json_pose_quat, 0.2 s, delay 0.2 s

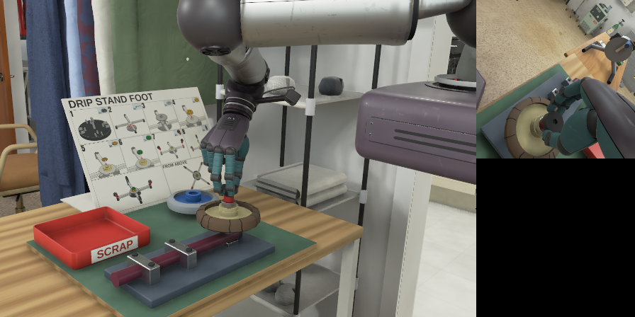R 471 60 147, 0 0 -100, -39 92 0, 27, tips 14 24 124, 25 65 125, 6 68 125, -10 43 56, -22 41 51. Camera -184 664 447, 70 -66 -26, -68 -73 3
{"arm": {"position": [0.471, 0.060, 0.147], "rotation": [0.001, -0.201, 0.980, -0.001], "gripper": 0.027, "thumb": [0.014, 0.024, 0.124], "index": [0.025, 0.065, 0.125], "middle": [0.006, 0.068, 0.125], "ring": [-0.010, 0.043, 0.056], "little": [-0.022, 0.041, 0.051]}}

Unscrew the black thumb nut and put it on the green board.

{"arm": {"position": [0.473, 0.059, 0.148], "rotation": [0.000, -0.635, 0.772, -0.001], "gripper": 0.012, "thumb": [0.012, 0.041, 0.120], "index": [0.023, 0.057, 0.123], "middle": [0.006, 0.059, 0.122], "little": [-0.021, 0.041, 0.051]}}
